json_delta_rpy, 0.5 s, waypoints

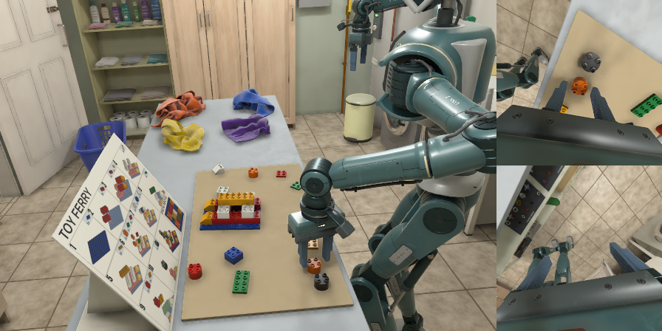R 346 -333 249, 0 0 -100, 0 -100 0, 110. L 147 548 43, 1 -1 -100, 65 76 0, 45. Base. Camera -108 1189 644, 48 -74 -47, -85 -52 -5

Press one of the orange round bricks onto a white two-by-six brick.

{"right": {"position": {"x": -0.1, "y": 0.0, "z": 0.0}}, "left": {"position": {"x": 0.4, "y": 0.4, "z": -20.0}, "rotation": {"roll": 0.0, "pitch": -0.1, "yaw": 0.1}}, "base": {"forward": -0.1, "left": 0.1, "turn_left": 0.0}}
